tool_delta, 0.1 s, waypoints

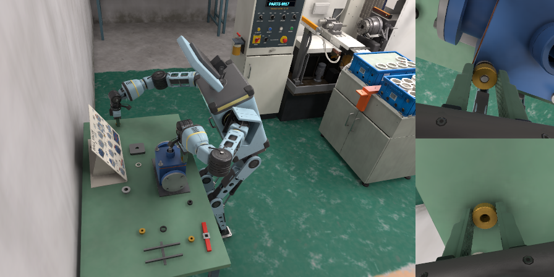R -502 1341 1756, 0 100 0, 27 0 -96, 29. L -39 1177 1274, 0 100 0, -42 0 91, 29. Base. Camera 1357, 5 63 78, 100 -8 0

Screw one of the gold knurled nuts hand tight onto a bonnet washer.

R501499499500500501471 L498500500500500552494 B500500500
